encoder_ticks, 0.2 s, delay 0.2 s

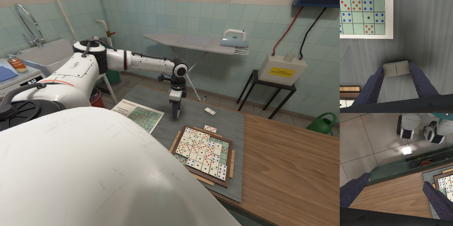R joints 117 52 -90 126 -64 97 -104, 322 -188 271, 0 0 -100, 0 100 0, 128. L joints 85 65 -100 91 87 -76 -30, 468 398 39, 0 0 -100, 84 55 0, 58. Torso joints 363. Base. Head 49 46. Camera 123 61 533, 46 52 -72, 75 -66 0
3381,2637,1029,3486,1325,3154,870,128,3018,2784,912,3089,3043,1184,1712,58,363,0,0,2048,2602,2572

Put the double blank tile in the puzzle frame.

3380,2638,1028,3488,1324,3153,869,128,3058,2748,909,3159,3046,1146,1801,54,364,0,0,2048,2600,2572
